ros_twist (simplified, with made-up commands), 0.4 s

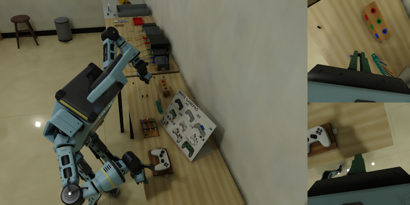R 512 -215 123, 31 17 -93, 49 -87 0, 0. L 165 609 152, 9 37 -92, 98 -20 1, 9. Base. Camera 834 -958 1364, -28 72 -64, 93 38 2

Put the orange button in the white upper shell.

right_twist: {linear: {x: 0.000, y: 0.000, z: 0.000}, angular: {x: 0.00, y: 0.00, z: 0.00}}
right_gripper: {position: 0.000}
left_twist: {linear: {x: 0.215, y: -0.103, z: 0.004}, angular: {x: 0.00, y: 0.00, z: -0.25}}
left_gripper: {position: 0.006}
cmd_vel: {linear: {x: 0.000, y: 0.000}, angular: {z: 0.000}}
